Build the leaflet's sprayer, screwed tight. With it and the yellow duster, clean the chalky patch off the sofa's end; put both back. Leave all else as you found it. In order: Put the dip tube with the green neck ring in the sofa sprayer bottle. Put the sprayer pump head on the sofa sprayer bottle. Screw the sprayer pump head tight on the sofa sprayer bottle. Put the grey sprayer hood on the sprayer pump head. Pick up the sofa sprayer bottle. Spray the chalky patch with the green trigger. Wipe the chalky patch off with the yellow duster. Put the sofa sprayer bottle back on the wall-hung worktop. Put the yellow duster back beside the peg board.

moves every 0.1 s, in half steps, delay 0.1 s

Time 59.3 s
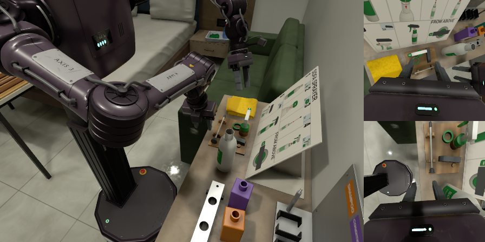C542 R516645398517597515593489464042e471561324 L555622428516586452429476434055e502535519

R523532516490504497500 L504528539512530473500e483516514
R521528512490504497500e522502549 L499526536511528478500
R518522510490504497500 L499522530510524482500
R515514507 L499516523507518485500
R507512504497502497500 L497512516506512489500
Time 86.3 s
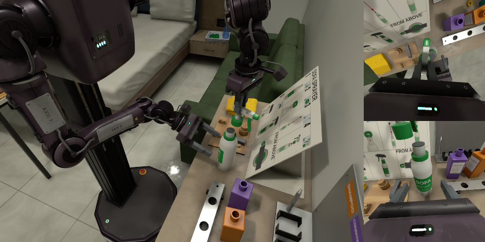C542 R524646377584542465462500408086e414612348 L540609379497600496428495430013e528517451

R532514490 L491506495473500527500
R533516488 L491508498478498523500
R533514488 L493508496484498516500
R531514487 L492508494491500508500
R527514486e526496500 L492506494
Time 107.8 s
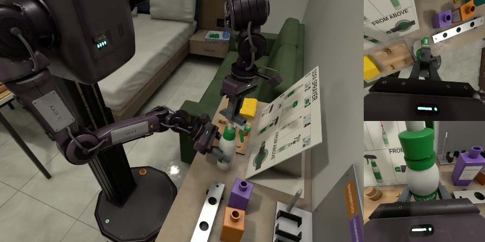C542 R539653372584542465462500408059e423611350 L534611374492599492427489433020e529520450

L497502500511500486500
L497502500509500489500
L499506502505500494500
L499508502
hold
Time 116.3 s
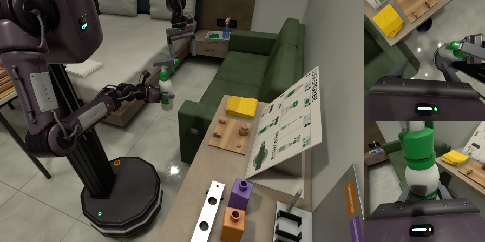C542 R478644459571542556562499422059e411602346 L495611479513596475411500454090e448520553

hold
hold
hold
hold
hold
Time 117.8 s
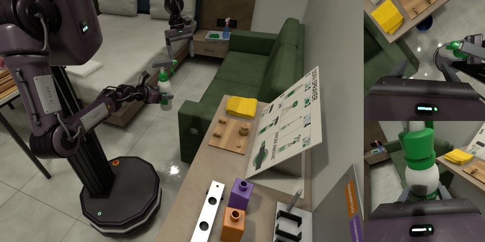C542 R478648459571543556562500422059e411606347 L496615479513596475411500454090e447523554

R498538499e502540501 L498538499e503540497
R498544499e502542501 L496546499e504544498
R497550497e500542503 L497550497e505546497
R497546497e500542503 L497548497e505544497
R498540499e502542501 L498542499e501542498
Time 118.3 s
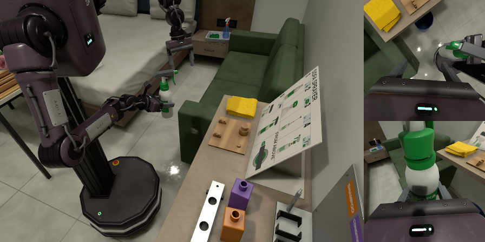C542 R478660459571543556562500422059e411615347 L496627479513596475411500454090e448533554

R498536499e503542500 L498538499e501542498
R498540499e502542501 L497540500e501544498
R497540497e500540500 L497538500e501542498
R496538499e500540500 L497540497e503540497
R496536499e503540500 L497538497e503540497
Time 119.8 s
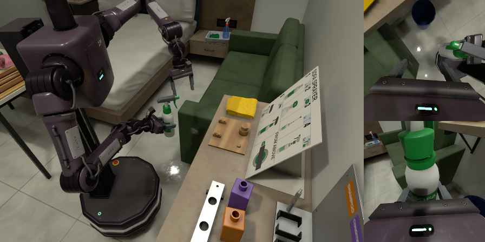C542 R478694459571543556562500422059e411649347 L496661479513596475411500454090e448567554

R498538499e500540500 L497540497e504542498
R498536499e501540498 L497536497e501540498
R497536497e501540498 L498536499e501540498
R497538497e501540498 L498538499e501540498
R498538499e502540501 L498540499e501542498
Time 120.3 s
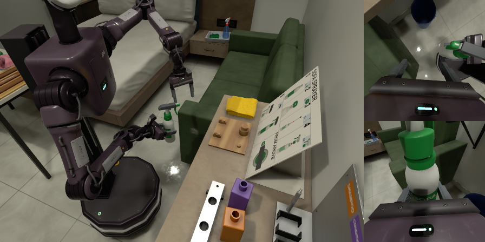C542 R478706459571543556562500422059e411662347 L496673479513596475411500454090e448580554

R498538499e502540501 L498540499e501540498
R498538499e502540501 L498538499e501540498
R498538499e503540500 L498536499e501540498
R497532500e501540498 L496534499e500540500
R498526499e503538497 L498528499e498536499
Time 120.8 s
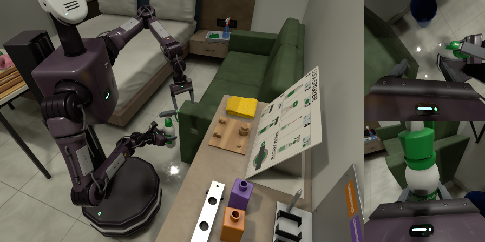C542 R478716459571543556562500422059e411671347 L496683479513596475411500454090e448589554

R498518499e503528497 L498518499e501526498
R498510499e501516498 L498510499e501514498
hold
hold
hold
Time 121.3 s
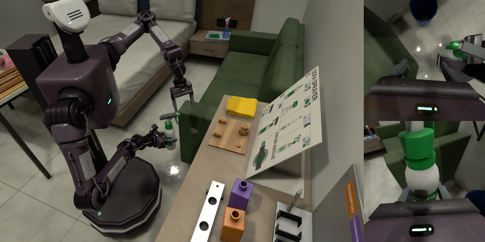C542 R478720459571543556562500422059e411678347 L496686479513596475411500454090e447595554

R496520502497494503500 L490518500496496499500
R493544505498486506500 L484540500488492498500
R494564508496482507500 L477558502483488499500e473554530
R492576509492478509500 L473566501481486498500e464566535
R490582510491474511500 L470570501480486496500e456564534
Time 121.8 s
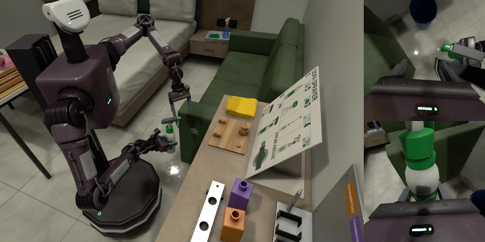C542 R477733461560549563572501431059e415677347 L491698479516593466415495447090e442605560

R490580510493474512500 L472570503477486496500e456554528
R489580507493476512500e518498510 L472570503477486496500e459546521
R489582507493476512500e532502527 L472572503480486496500e463544516
R491582508494476511500e540502533 L472570503480486496500e471540510
R491582508494474511500 L475570502478486498500
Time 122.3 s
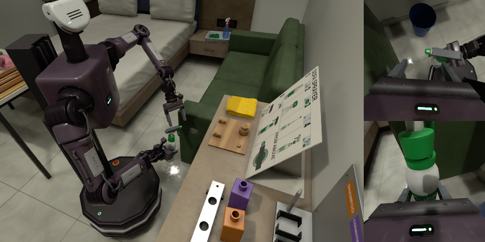C542 R475754464541558571585505447059e421678351 L485716480523585452422487439090e432616565

R489582507493474512500 L475570502477486496500
R489580507491476511500 L473570504478484495500e493540496
R489578507491476511500 L472570505480484496500e498544493
R489576507494476511500 L472570503478486498500e500550490
R493560502495482509500 L473570501477486496500e501556486
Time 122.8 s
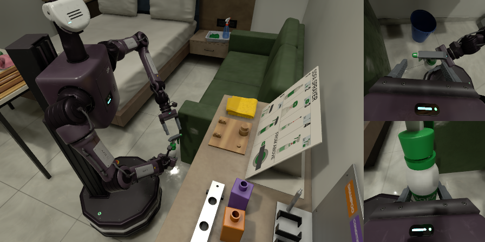C542 R472779466515566574595513470059e432679370 L477738481534572439432474432090e429629564

R494540501495488506500 L475566502480486496500
R497518500 L477550502484490497500
R498504499500498500500 L484534500488492498500
L493518499494496498500
R498496499
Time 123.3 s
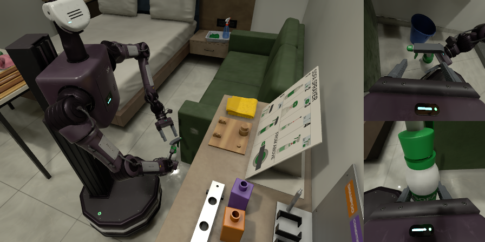C542 R472785467508568573596515475059e435679378 L472750482540562433437466430090e430640560

hold
hold
hold
hold
hold
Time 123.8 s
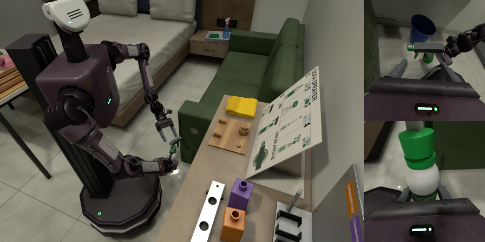C542 R471785467509568573596515475059e435679377 L472750482541562433437466430090e430640560

hold
hold
L504504493
L510512485
L513518477
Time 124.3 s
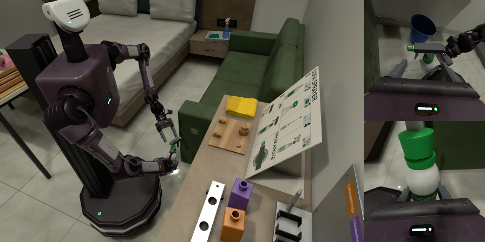C542 R471785467509568573596515475059e435679377 L473751481541562433437466430090e430640560

L513522475
L514522473498500499500
L517522473
L517522473
L513522475
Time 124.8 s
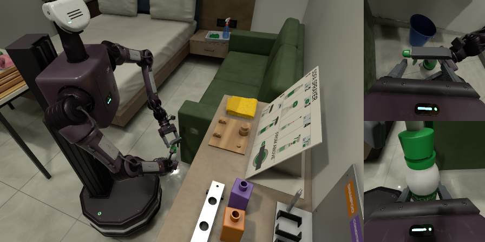C542 R471785467509568573596515475059e435679377 L478758474541561433437466430090e435647554

L511516480
L509510486
L504504493
hold
hold
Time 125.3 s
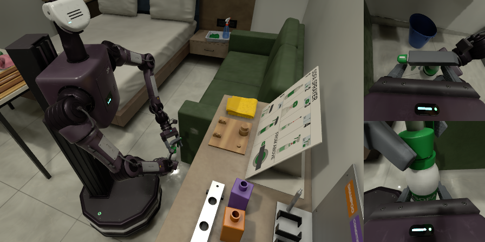C542 R471785467509568573596515475059e435679377 L481761470541562433437466430090e437652550

L498500499501500498460
hold
hold
L498498499
hold
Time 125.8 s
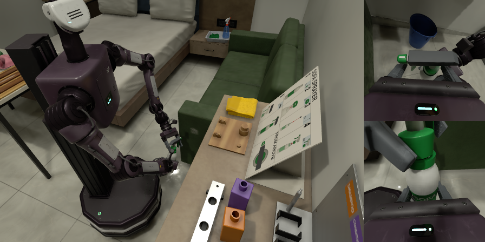C542 R471785467509568573596515475059e435679377 L480761470541562433437467430079e437652550

hold
L500500503500500500500
hold
L505502507503500497520
hold
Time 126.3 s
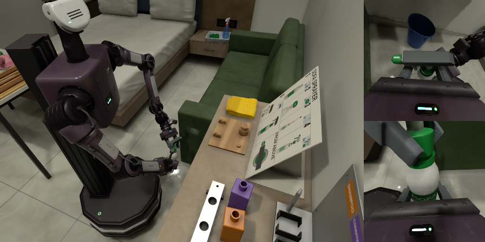C542 R472785467509568573596514475059e435679378 L480761469540560431437464432055e437652550

hold
R497496495500498500500
R497496495
R498496499 L497496497
hold
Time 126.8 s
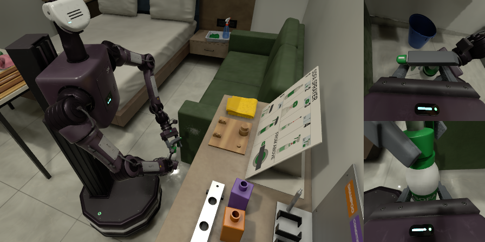C542 R471785467508568573596515476059e435679377 L481761470541561432436465431076e437652550

hold
hold
L500500500500500500475
hold
L498498499
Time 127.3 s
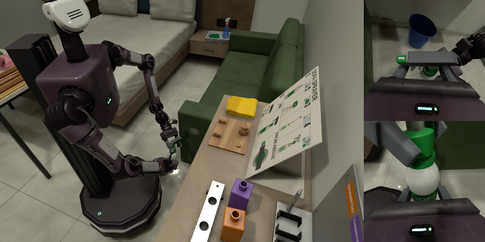C542 R471785467508568573596515476059e435679377 L481761470541561432436466431076e437652550

hold
hold
hold
L503502505504498498500
hold
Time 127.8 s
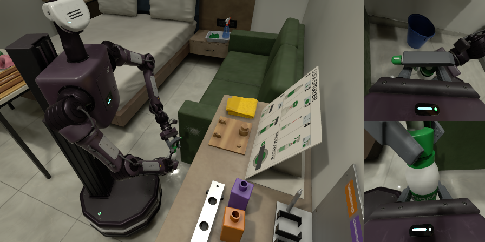C542 R472785467508568573596514476059e435679378 L480761469540560431437464432056e437652550

L503500505505498497532
hold
hold
hold
hold
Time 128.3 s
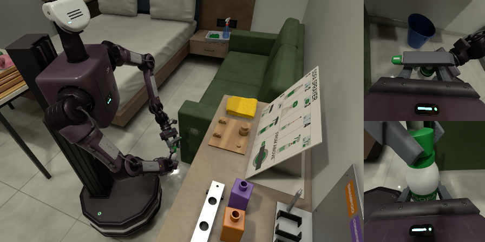C542 R472785467508568573596514476059e435679378 L480761469540560431437464431056e437652550

hold
hold
hold
hold
hold
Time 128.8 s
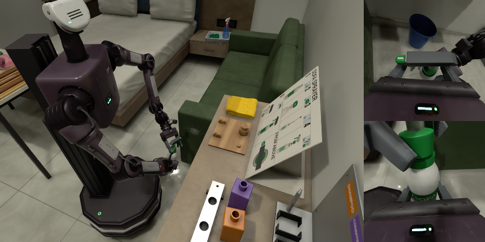C542 R471785467508568573596515476059e435679377 L480761470541561433437466430088e437652550

L496496505
L491488514
L485478521
L481470529
L478466533
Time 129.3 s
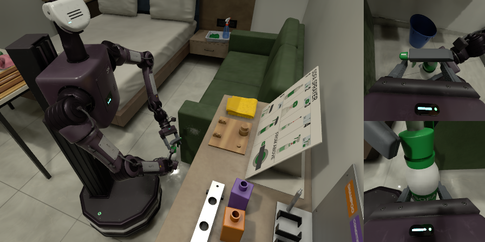C542 R471785467508568573596515476059e435679377 L478757475541561433437466430088e434648554

L478466533
L481472529
L485478521
L490486512
hold
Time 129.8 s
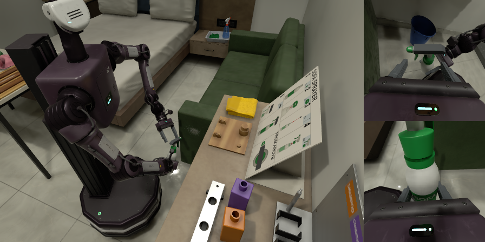C542 R471785467508568573596515476059e435679377 L473751482541561433437466430088e430641560

hold
hold
hold
hold
hold
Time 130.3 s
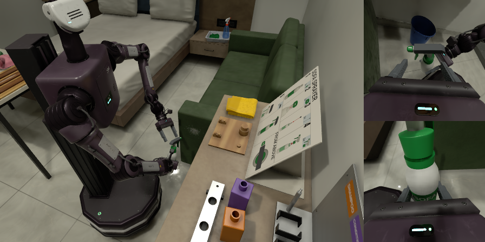C542 R471785467508568573596515476059e435679377 L473751482541561433437466430088e429640560

L509470492504502501522
L520440483510504503500
L532414474516506503500
R500496497500502500500 L535398470519506502500e498440519
R503482487501508498500 L537390468520506504500
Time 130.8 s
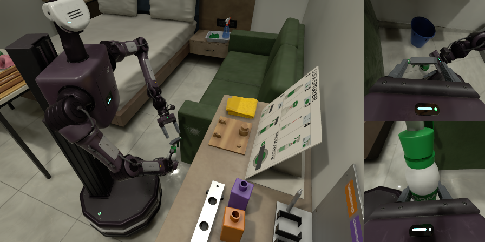C542 R471785467508568573596515475059e435679377 L479736478538568437435471430089e428633563

R507466472502516494500 L537388468520506504500
R512452458502524491500 L538388467520506504500
R514442452505528491500 L538390467520506504500
R516438449505530491500 L538390467520506504500
R516438449503532490500 L540388468519506505500e564460475
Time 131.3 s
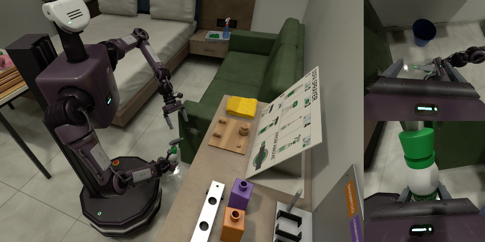C542 R475772455529565570589509455059e425678356 L490703469533580450432484429110e433620564

R516438449503532490500e462484440 L540388468519506505500
R515438447505530491500e467482446 L540388468520506504500
R514438449505530491500e464484452 L541392469520506504500
R513438446503532490500 L544396469519504505500
R513438446503532490500 L549402473517502504500
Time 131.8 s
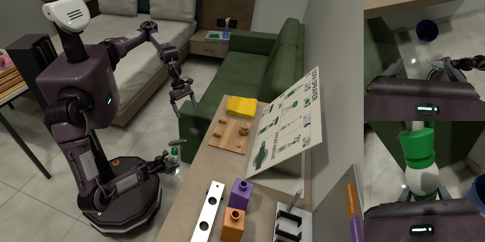C542 R479756441554560559572504430059e415674341 L502674461527589464428494431110e452605553

R515438447503530490500 L556414479515500504500
R515438447503530490500 L565430484512496505500e545448436
R513438446503532490500 L574442489510492503500e535440436
R513438446503532490500 L582456498509490502500e528446438
R512438445502530488500 L588466503506488502500e524452437
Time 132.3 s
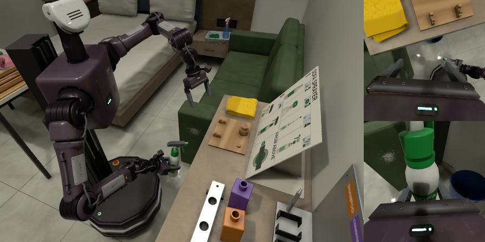C542 R483741427572554543551501414059e407670335 L519657457525593475431499428110e461593539

R512438445502530488500 L590476507503486503500e523464438
R513438446503532490500 L590482510502486501500
R513438446503532490500 L585486510503486500500
R511442449503530490500 L580490509503486500500
R509452458502524491500 L575490507500486500500
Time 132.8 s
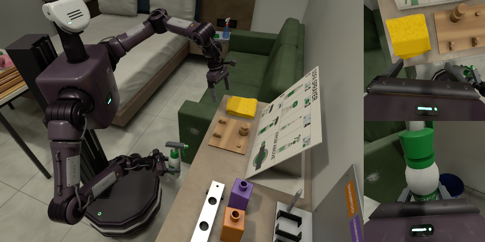C542 R487724412586546521524500403059e401667332 L543651459525595481441500419110e468585522

R506466471501518493500 L566492508500488500500
R501482486 L556492507503490500500
L542492506503492500500
R499496502 L522494502
L505498504
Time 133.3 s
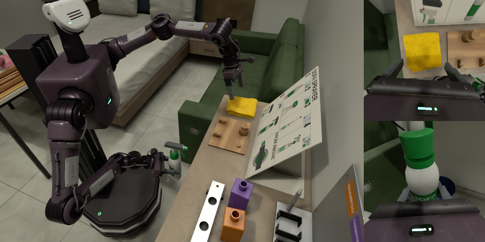C542 R488719406590542512513500401059e398668332 L559649461526595484449500414110e473586505

hold
hold
hold
hold
hold
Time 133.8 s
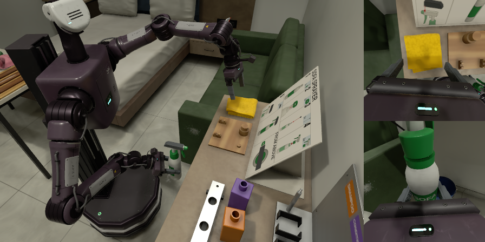C542 R488718407590542512513500401059e398668332 L560649461526595485449500414110e473586504

hold
R499496502 L495498503
R500496503
hold
hold
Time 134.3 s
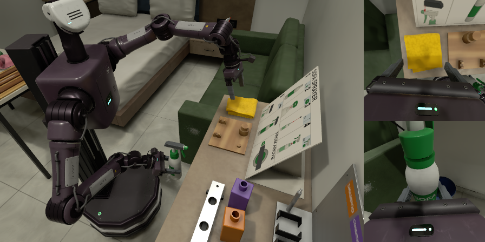C542 R488718407590542512513500401059e398668332 L559649461526595485449500414110e473586504

R497498500 L496500502
hold
hold
hold
hold
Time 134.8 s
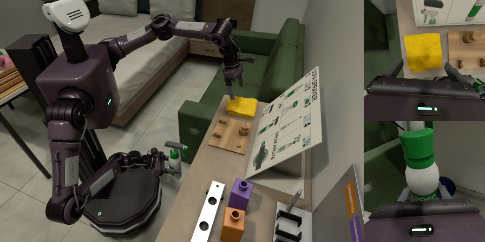C542 R488718407590542512513500401059e398668332 L559650461526595485449500414110e473586504

hold
hold
hold
hold
hold
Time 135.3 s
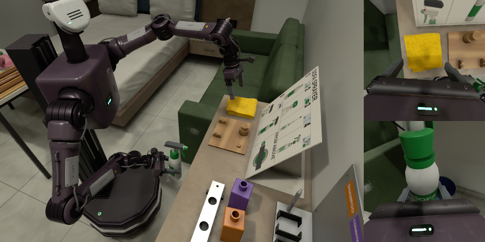C542 R488718407590542512513500401059e398668332 L559650461526595485449500414110e473586504

hold
hold
hold
hold
hold
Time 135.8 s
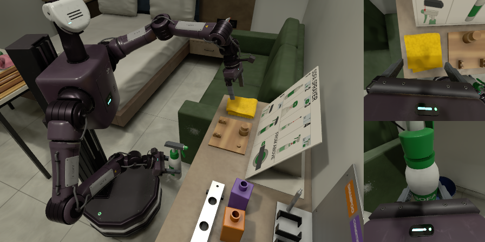C542 R488718407590542512513500401059e398668332 L559650461526595485449500414110e473586504

hold
hold
hold
hold
hold
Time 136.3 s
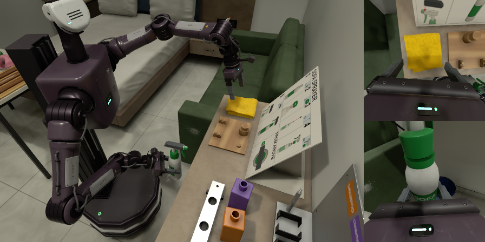C542 R488718407590542512513500401059e398668332 L559650461526595485449500414110e473586504

hold
hold
hold
hold
hold
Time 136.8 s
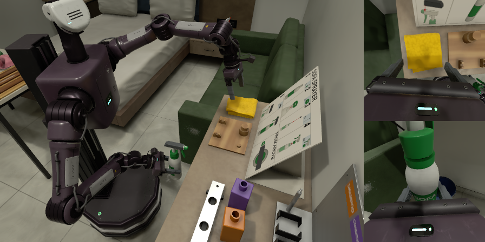C542 R488718407590542512513500401059e398668332 L559650461526595485449500414110e473586504

hold
hold
hold
hold
hold
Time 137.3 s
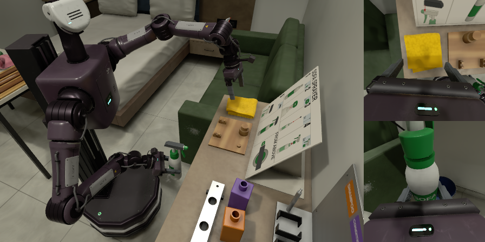C542 R488718407590542512513500401059e398668332 L559650461526595485449500414110e473586504

L505512497
L515530491
L523544488498500499500
L526550488
L518548491
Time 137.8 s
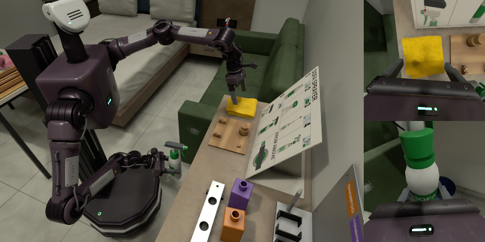C542 R488718407590542512513500401059e398668332 L564659459526595484449500414110e476592498

L508540494
L501536498
L497532503
L496526505
L496516502
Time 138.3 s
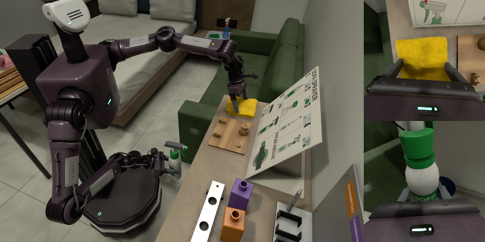C542 R488718407590542512513500401059e398668332 L566668458527595484449500414110e477597497

L496512502
hold
L496510502500500503490
L496510502500500503490
L496510502500500500490
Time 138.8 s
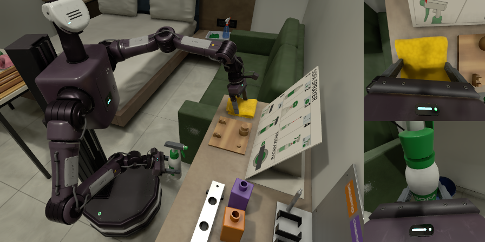C542 R488718407590542512513500401059e398668332 L566668458527595484449500414110e477597496

hold
hold
L496508502500500503490
L496508502500500503490
L494510501500500500490
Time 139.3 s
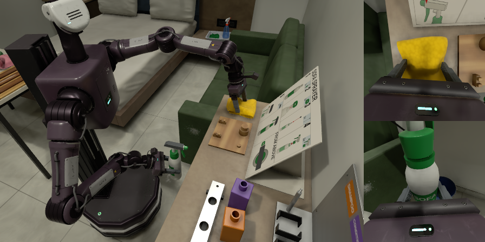C542 R488718407590542512513500401059e398668332 L566668458527595484449500414090e477598496

L496510502500500500490
L495508503499500502490
L495508503500500503490
L496510502502500501490
L494510501500500500490
